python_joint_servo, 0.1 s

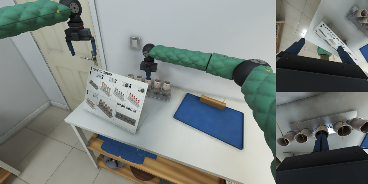R joints 87 27 -90 82 82 -86 -107, 914 -75 145, 9 -3 -100, -31 -95 0, 2. L joints 106 50 -92 97 -79 98 -133, 806 300 374, 0 0 -100, 0 -100 0, 110. Torso joints 723. Base. Camera 153 2 633, 77 0 -63, 0 -100 0
right.servo_j([1.513, 0.478, -1.577, 1.436, 1.430, -1.497, -1.863])
right.gripper.move(0.002)
left.servo_j([1.844, 0.880, -1.612, 1.698, -1.384, 1.711, -2.315])
left.gripper.move(0.110)
torso.move(0.723)
base.move(0.000, 0.000, 0.000)

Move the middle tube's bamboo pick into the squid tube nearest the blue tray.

right.servo_j([1.523, 0.490, -1.588, 1.488, 1.383, -1.486, -1.819])
right.gripper.move(0.000)
